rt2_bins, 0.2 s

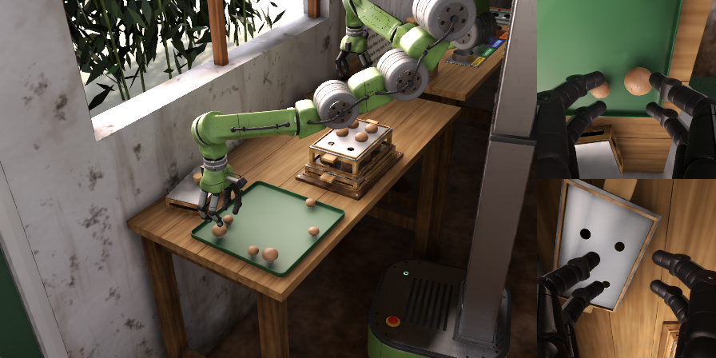R 430 -396 131, 0 0 -100, -96 26 0, 54, tips 18 -35 147, 18 35 147, -18 35 147, -18 -35 147. L 566 465 70, -1 -1 -100, 27 96 -1, 46, tips 19 31 147, 18 -31 147, -18 -31 147, -18 31 147. Base. Camera -37 1559 960, 33 -78 -54, -93 -36 -5

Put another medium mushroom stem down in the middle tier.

0 128 128 128 128 128 128 146 128 128 128 128 128 128 128 128 128 128 128 128 131 138 123 128 128 128 163 128 128 128 128 128 128 128 128 128 128 128 128 128 128 128
